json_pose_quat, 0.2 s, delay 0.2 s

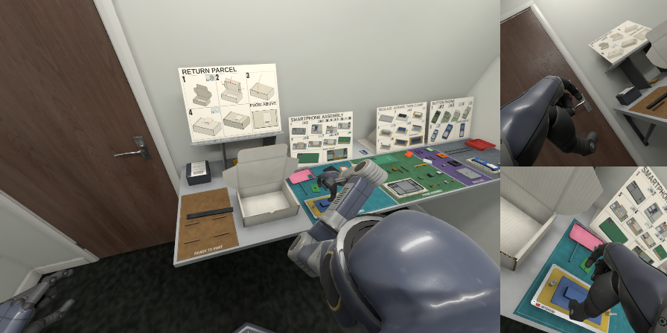R 360 -557 117, 0 -1 -100, 96 -28 0, 42, tips 15 6 120, 15 82 116, 6 44 74, -10 41 66, -21 39 60. L 431 279 173, 64 -50 -57, -45 35 -82, 42, tips 15 -8 118, 15 -86 119, 7 -44 74, -10 -40 66, -21 -39 60. Base. Head -30 40. Camera 106 -43 664, 66 -38 -65, -50 -87 0
{"right": {"position": [0.360, -0.557, 0.117], "rotation": [0.001, 0.801, 0.599, -0.002], "gripper": 0.042, "thumb": [0.015, 0.006, 0.120], "index": [0.015, 0.082, 0.116], "middle": [0.006, 0.044, 0.074], "ring": [-0.010, 0.041, 0.066], "little": [-0.021, 0.039, 0.060]}, "left": {"position": [0.431, 0.279, 0.173], "rotation": [0.202, -0.389, 0.797, -0.415], "gripper": 0.042, "thumb": [0.015, -0.008, 0.118], "index": [0.015, -0.086, 0.119], "middle": [0.007, -0.044, 0.074], "ring": [-0.010, -0.040, 0.066], "little": [-0.021, -0.039, 0.060]}, "base": [0.000, 0.000, 0.000], "head": [-0.524, 0.699]}

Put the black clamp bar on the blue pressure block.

{"right": {"position": [0.377, -0.462, 0.144], "rotation": [0.059, 0.802, 0.593, -0.043], "gripper": 0.023, "thumb": [0.016, 0.018, 0.106], "index": [0.016, 0.071, 0.108], "ring": [-0.010, 0.041, 0.065], "little": [-0.021, 0.039, 0.059]}, "left": {"position": [0.431, 0.279, 0.174], "middle": [0.007, -0.043, 0.073], "little": [-0.021, -0.039, 0.059]}, "head": [-0.521, 0.699]}
